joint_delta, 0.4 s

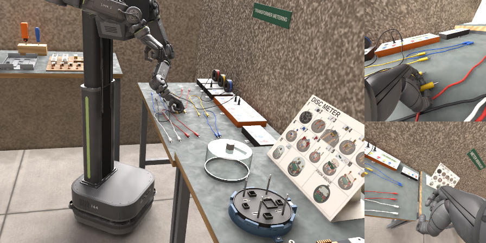R joints 31 109 -38 136 76 -42 36, 393 -346 357, 1 0 -100, 99 17 1, 12, tips 14 22 91, 14 56 91, 5 37 63, -8 34 56, -18 33 50. L joints 19 22 -83 92 -28 -69 138, 381 1 -2, 29 -43 -85, -83 -56 0, 3, tips 15 -29 91, 15 -53 92, 5 -37 62, -8 -34 55, -18 -33 50. Torso joints 865. Base. Camera 983 -1646 731, -30 87 -40, 93 36 8

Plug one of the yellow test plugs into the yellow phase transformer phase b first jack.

R500499501499500499500501t500500500i500500500m500500500r501500500l501500500 L500499500497499502501498t499497498i500504499m500500501r500500500l501500499 B500500500
